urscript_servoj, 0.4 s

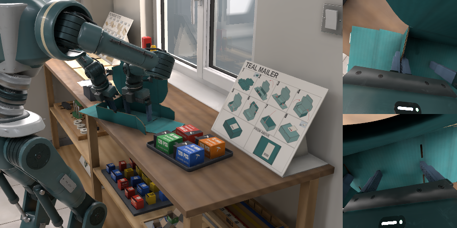R joints 60 33 -89 93 58 -74 64, 456 -135 21, 11 0 -99, 0 -100 0, 103. L joints 81 10 -124 92 47 -57 105, 464 17 19, 43 -2 -90, -2 -100 1, 2. Torso joints 396. Base. Camera -821 -1225 669, 76 55 -36, 58 -81 -1
servoj([1.0480, 0.5825, -1.5518, 1.6239, 1.0046, -1.2859, 1.1251]) # right
rq_move(15) # right
servoj([1.4155, 0.1672, -2.1713, 1.6103, 0.8249, -1.0016, 1.8368]) # left
rq_move(249) # left
set_torso([0.396])
set_base([0.000, 0.000, 0.0000])

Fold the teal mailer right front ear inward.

servoj([1.1058, 0.8588, -1.4746, 1.9342, 1.1637, -1.3020, 1.1114]) # right
rq_move(43) # right
servoj([1.3944, 0.1647, -2.1803, 1.5893, 0.8192, -0.9842, 1.8336]) # left
rq_move(248) # left
